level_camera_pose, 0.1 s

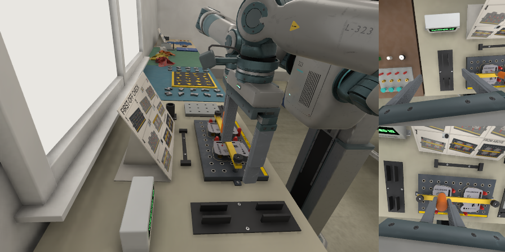R 155 323 644, 0 100 1, 0 -1 100, 31. L 118 258 345, 0 100 0, -16 0 99, 128. Base. Camera 485, 3 49 87, 100 -6 0
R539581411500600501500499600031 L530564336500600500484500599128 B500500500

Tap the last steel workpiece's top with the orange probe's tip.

R539583411500600500500500600021 L530564337500600500485500599128
